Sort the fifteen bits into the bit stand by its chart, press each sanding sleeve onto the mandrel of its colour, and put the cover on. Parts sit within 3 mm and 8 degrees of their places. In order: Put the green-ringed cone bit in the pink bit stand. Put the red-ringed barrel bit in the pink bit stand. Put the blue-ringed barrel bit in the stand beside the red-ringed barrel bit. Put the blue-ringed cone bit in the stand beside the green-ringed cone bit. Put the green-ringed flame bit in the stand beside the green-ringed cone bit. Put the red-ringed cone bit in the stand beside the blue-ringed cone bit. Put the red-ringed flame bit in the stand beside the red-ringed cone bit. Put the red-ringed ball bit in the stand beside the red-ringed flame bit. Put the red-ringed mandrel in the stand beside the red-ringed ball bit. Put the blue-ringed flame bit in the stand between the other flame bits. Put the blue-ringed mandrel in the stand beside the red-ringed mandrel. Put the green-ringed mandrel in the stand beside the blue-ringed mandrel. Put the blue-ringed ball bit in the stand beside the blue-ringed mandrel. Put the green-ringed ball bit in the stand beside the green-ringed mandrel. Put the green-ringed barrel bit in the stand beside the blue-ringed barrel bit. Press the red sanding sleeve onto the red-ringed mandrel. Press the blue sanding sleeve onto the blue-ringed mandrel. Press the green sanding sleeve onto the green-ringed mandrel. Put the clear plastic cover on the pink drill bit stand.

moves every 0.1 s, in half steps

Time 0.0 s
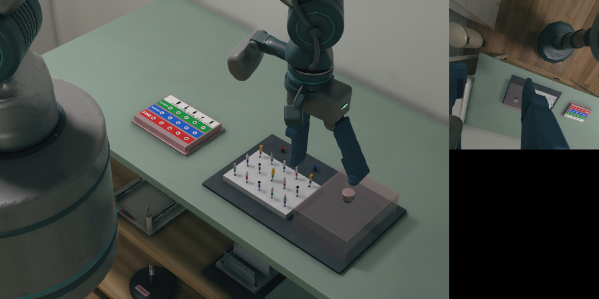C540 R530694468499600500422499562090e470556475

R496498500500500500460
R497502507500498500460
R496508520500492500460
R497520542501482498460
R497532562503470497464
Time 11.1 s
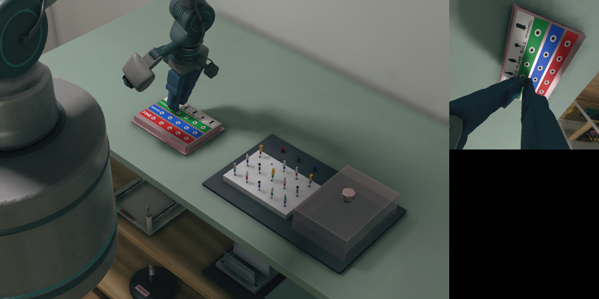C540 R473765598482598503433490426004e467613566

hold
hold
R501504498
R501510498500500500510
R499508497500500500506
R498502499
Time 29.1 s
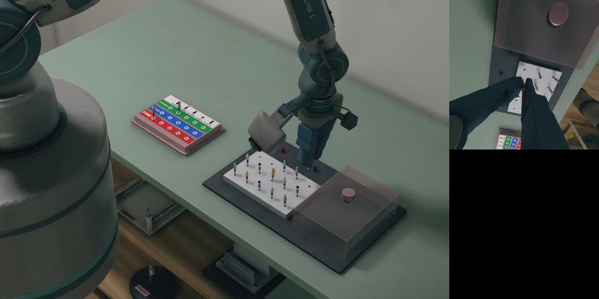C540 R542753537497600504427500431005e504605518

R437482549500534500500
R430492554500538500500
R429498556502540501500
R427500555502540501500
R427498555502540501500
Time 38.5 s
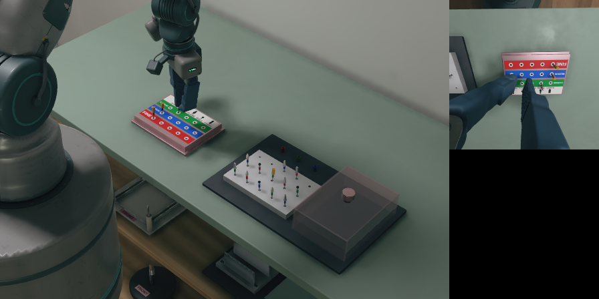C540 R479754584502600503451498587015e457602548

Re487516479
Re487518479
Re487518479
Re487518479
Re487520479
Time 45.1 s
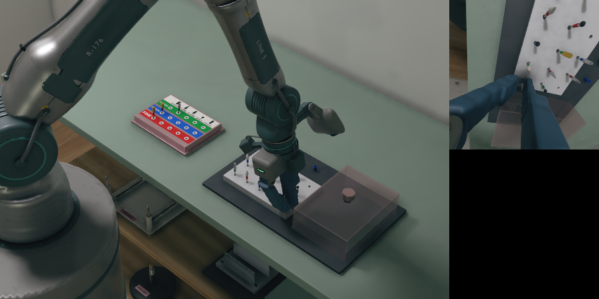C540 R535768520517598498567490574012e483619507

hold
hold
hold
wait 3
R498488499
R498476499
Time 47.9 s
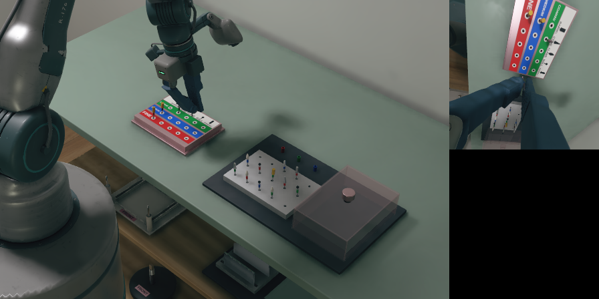C540 R485752579519598497567490574004e446610535

R439504569
R451506557
R469508536
R481510518
R493506506
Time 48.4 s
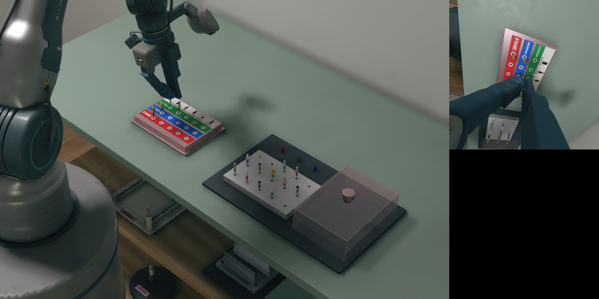C540 R474755593519598497567490574004e441614543

hold
hold
hold
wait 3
R502498496
hold
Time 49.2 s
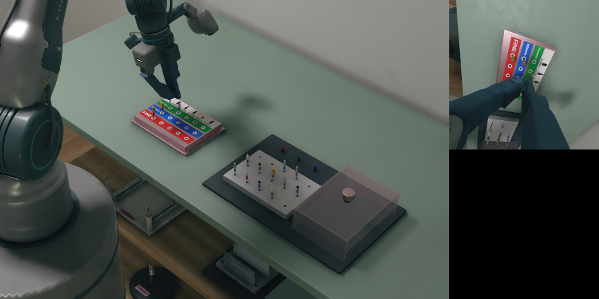C540 R474755593518598497567490574004e441614543

hold
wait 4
R498508495
R496520494
R498532495
R499536497
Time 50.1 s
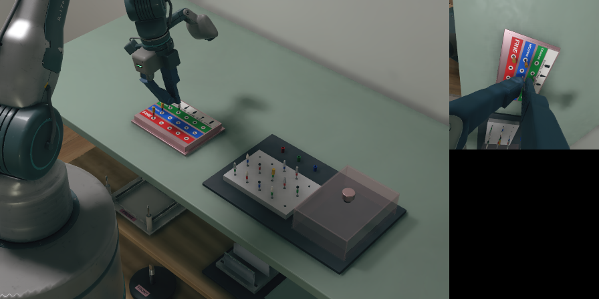C540 R474759592518598497567490574004e442616545

R501532498
R499522497
R499514497
R499510497
hold
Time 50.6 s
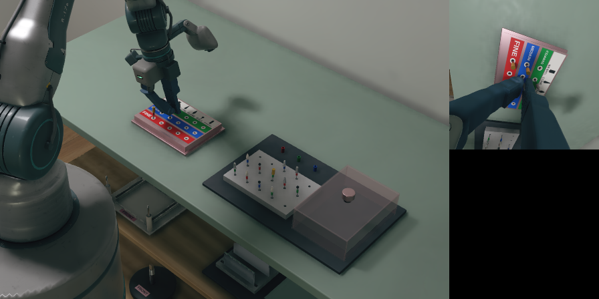C540 R474765592518598497567490574004e443620549

R501500498
hold
hold
R501504498
R499510497500500500510
R499510497500500500506
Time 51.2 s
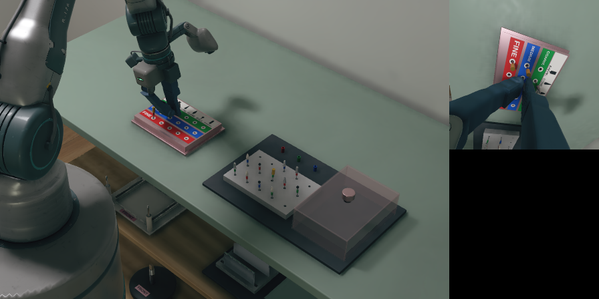C540 R474767592518598497567490574005e444621550

hold
hold
hold
hold
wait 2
R501484498
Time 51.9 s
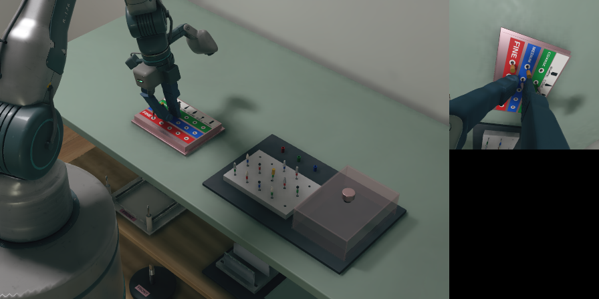C540 R474768592518598497567490574012e444621550

R501468498
R499454497
R502450495500500500503
R518458475
R538468453499500502500
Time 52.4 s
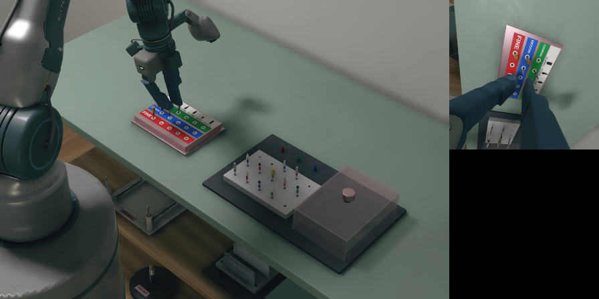C540 R476757589518598497567490574015e442615544

R556482433500500504500
R566492420500500504500
R570498415500500504500
R571498413498502504500
R570498415498502504500
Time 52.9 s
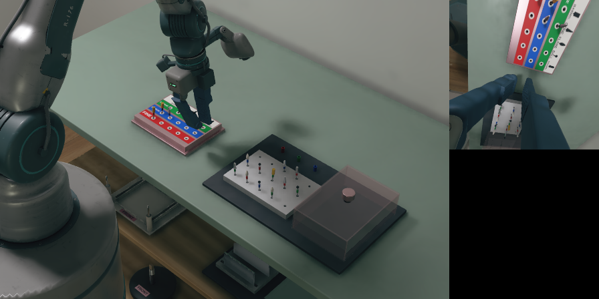C540 R493756569514599497568493573015e453611532

R569498414498500504500
R569498414498500505500
R569496414
R570496415498502504500
R569498414498500504500
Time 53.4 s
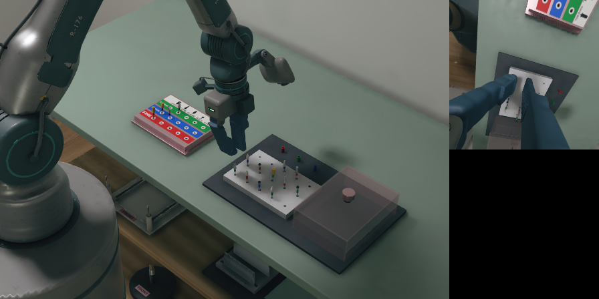C540 R511756547509600496568497573015e464610520

R569498414498500504500
R565500417498500504500
R558502427498500504500
R548504440
R531508459
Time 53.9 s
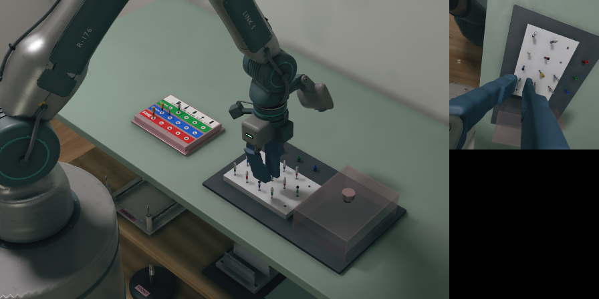C540 R526757529505600496568499573015e475613510

R517510477498502499500
hold
R501498498500500500500
hold
hold
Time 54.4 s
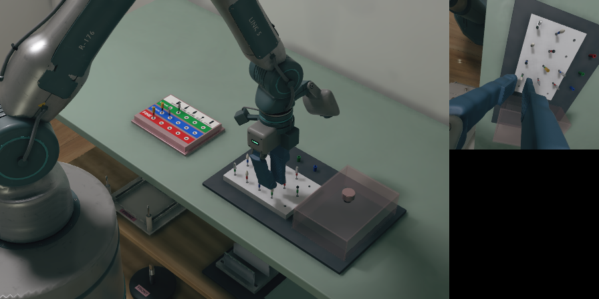C540 R528758527505600496568500573015e477614508

hold
hold
hold
hold
R496498500
R495498502
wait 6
R496504498500500500497
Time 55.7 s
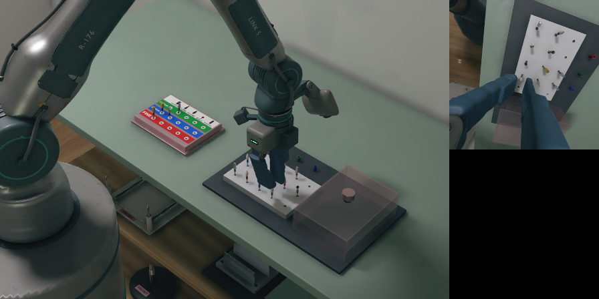C540 R527759527505600496568500573015e477614509

R497514497
R498526495
R499532497
R499530497
R497524497
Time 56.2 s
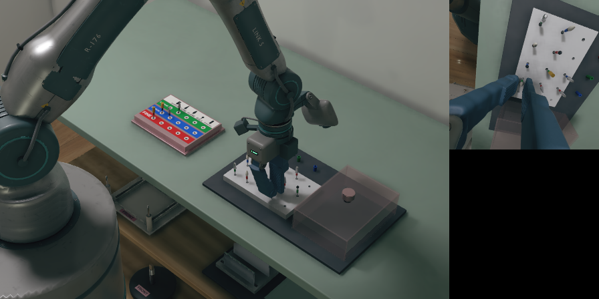C540 R527765526504600496568500573012e481618510

R499514497
R498506499
hold
hold
R496498498498500499488
